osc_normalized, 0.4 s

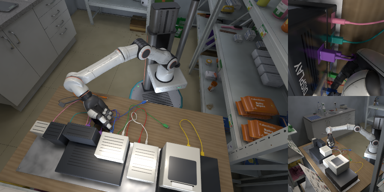R 552 -501 107, 81 58 -2, -2 0 -100, 0, tips 21 53 176, 23 80 178, 9 64 90, -15 61 79, -31 59 72. Base. Camera 854 -434 810, -54 18 -82, 24 97 5

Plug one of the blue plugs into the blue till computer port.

[0.009, -0.008, 0.001, 0.000, 0.000, 0.000, 1.00, 0.000, 0.000, 0.000, 0.000, 0.000, 0.000, 0.000, 0.000, 0.000, 0.000, 0.000, 0.000, 0.000, 0.000, 0.000, 0.000, 0.000, 0.000]
